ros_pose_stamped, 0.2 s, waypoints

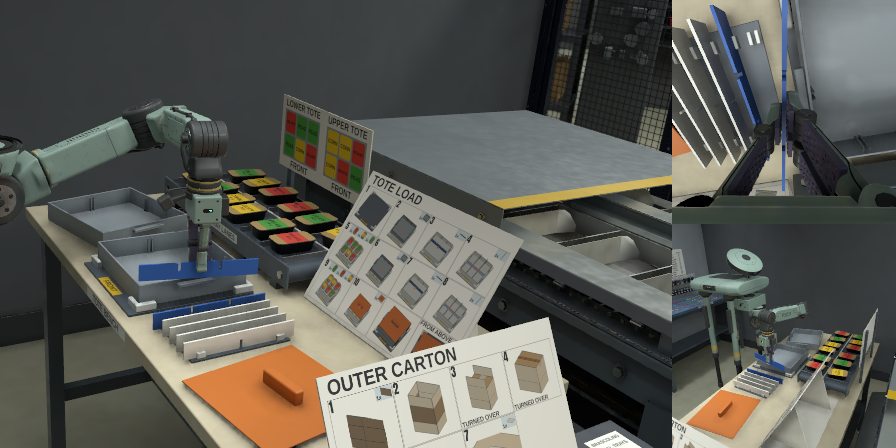R 538 -348 921, -1 0 -100, 21 98 -1, 3. Base. Camera -78 -1677 1549, 54 77 -34, 84 -54 9
pose: {position: {x: 0.5378, y: -0.3479, z: 0.9206}, orientation: {x: -0.104, y: -0.995, z: 0.003, w: 0.004}}
gripper: {position: 0.0032}
base: {forward: 0.0000, left: 0.0000, turn_left: 0.000}

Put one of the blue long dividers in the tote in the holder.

pose: {position: {x: 0.5338, y: -0.2815, z: 0.9278}, orientation: {x: -0.382, y: -0.924, z: -0.009, w: 0.020}}
gripper: {position: 0.0000}
base: {forward: -0.0006, left: 0.0000, turn_left: 0.000}
